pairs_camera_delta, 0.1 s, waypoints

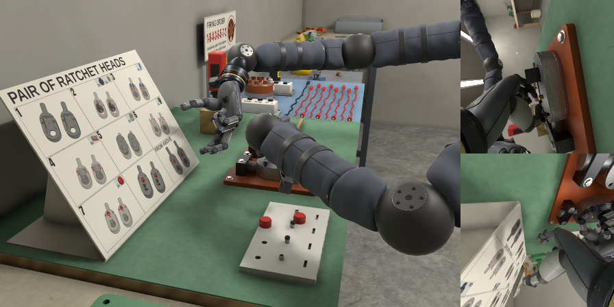R -73 -55 975, -70 38 -60, 43 90 7, 87, tips 15 -4 124, 23 97 125, 6 97 125, -10 40 66, -21 39 60. L 91 -5 1029, -35 22 91, -88 25 -40, 7, tips 18 -31 106, 18 -63 108, 7 -43 73, -10 -41 65, -22 -40 58. Base. Camera 422, 0 -93 -37

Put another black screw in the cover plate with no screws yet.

R: position x=+0 y=+0 z=+0 grip=+1 thumb thumb_x=+0 thumb_y=-1 thumb_z=+0 index index_x=+0 index_y=+0 index_z=+0 middle middle_x=+0 middle_y=+0 middle_z=+0 ring ring_x=+0 ring_y=+1 ring_z=-1 little little_x=+0 little_y=+0 little_z=+0 | L: position x=+0 y=-17 z=-7 rotation rx=+0.0 ry=+0.4 rz=-0.1 grip=+1 thumb thumb_x=-1 thumb_y=+1 thumb_z=+0 index index_x=+0 index_y=+0 index_z=+0 middle middle_x=+0 middle_y=+0 middle_z=+0 ring ring_x=+0 ring_y=+0 ring_z=+1 little little_x=+1 little_y=+1 little_z=+1 | base forward=+0 left=+0 turn_left=-0.1
